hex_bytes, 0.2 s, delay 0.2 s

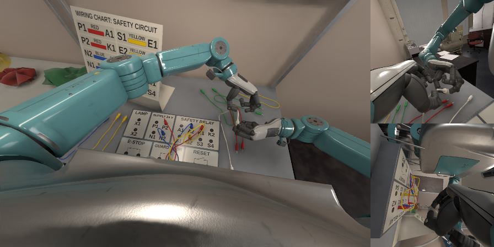R 191 429 205, -67 46 58, -74 -38 -56, 1, tips 18 34 106, 18 57 108, 7 44 63. L 203 389 236, 6 83 -55, -95 22 22, 11, tips 17 -29 106, 18 -65 108, 6 -44 74. Base. Camera 1426, 0 90 44, 100 0 0

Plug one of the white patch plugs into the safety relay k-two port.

800800800800800800FF980080080080080080080080080081580C8748877FC7FCE31800800800800800800800800800800800800
